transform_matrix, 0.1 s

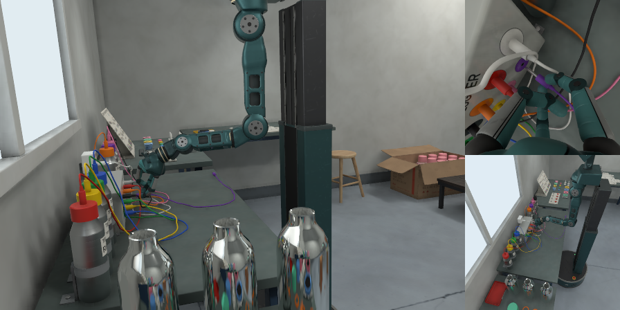R 490 -100 53, 45 -17 -88, -89 -5 -45, 21, tips 0 30 107, 12 7 152, -12 7 152. Base. Camera 497 1277 447, -25 -95 -20, -96 26 -5
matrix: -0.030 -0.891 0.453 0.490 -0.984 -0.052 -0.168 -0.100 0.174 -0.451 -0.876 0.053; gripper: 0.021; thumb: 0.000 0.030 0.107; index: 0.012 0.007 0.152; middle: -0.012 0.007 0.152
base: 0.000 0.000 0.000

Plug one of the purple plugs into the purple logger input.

matrix: -0.029 -0.891 0.453 0.498 -0.984 -0.053 -0.168 -0.100 0.174 -0.451 -0.875 0.052; gripper: 0.006; thumb: 0.000 0.029 0.106; index: -0.003 -0.002 0.143; middle: 0.003 0.000 0.143
